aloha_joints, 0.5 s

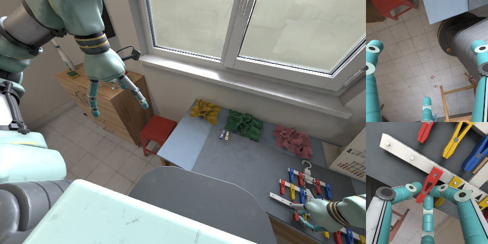R joints 80 87 -122 122 -129 60 -52, 266 -428 40, 2 9 -100, -22 -97 -9, 11, tips 0 -18 146, 8 8 143, -9 8 144. L joints 109 62 -72 125 -120 146 -79, 340 299 419, 0 0 -100, 0 -100 0, 142, tips 0 82 147, 71 -41 147, -71 -41 147. Torso joints 384. Base. Camera 98 21 675, 62 18 -76, 28 -96 0
[1.895, 1.085, -1.262, 2.175, -2.103, 2.550, -1.384, 1.00, 0.000, 0.082, 0.147, 0.071, -0.041, 0.147, -0.071, -0.041, 0.147, 1.391, 1.525, -2.134, 2.132, -2.248, 1.041, -0.913, 0.08, 0.000, -0.018, 0.146, 0.008, 0.008, 0.143, -0.009, 0.008, 0.144, 0.384, 0.000, 0.000, 0.000]

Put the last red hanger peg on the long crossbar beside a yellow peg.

[1.895, 1.086, -1.261, 2.176, -2.102, 2.550, -1.383, 1.00, 0.000, 0.082, 0.147, 0.071, -0.041, 0.147, -0.071, -0.041, 0.147, 1.356, 1.494, -2.147, 2.106, -2.272, 0.992, -0.867, 0.00, 0.000, -0.009, 0.142, 0.005, 0.003, 0.141, -0.006, 0.003, 0.141, 0.384, 0.000, 0.000, 0.000]
